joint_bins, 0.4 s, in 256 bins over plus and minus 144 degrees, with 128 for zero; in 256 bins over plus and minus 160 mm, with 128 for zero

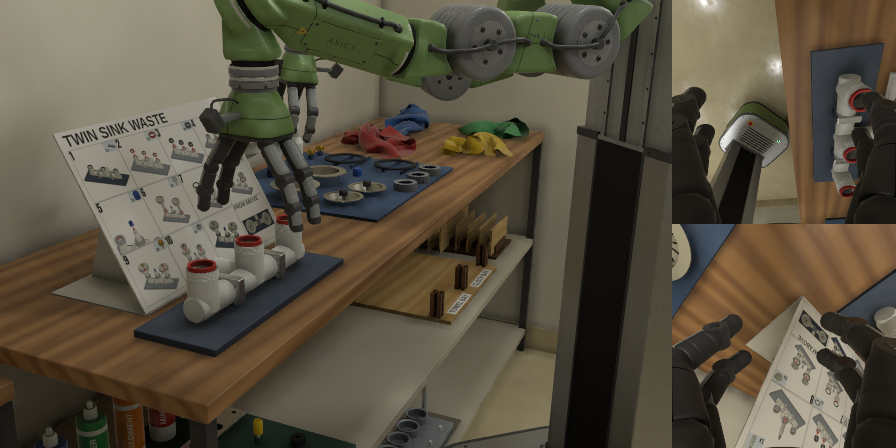R joints 10 -16 78 62 108 163 4, 500 -259 203, 12 1 -99, -7 100 1, 65, tips 19 -42 147, 18 39 147, -18 39 147, -18 -39 147. L joints 7 49 30 28 129 137 -110, 679 269 212, 0 0 -100, 62 -78 0, 126, tips 18 74 147, 18 -74 147, -18 -74 147, -18 74 147. Torso joints 731. Base. Camera 867 1195 492, -29 -91 -31, -95 30 0

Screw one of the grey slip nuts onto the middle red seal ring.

140 125 127 131 130 126 124 116 128 129 128 128 126 128 128 126 128 128 130 128 128 128 128 128 128 128 128 255 128 128 128 128 128 128 128 128 128 128 128 128 128 128 128 128
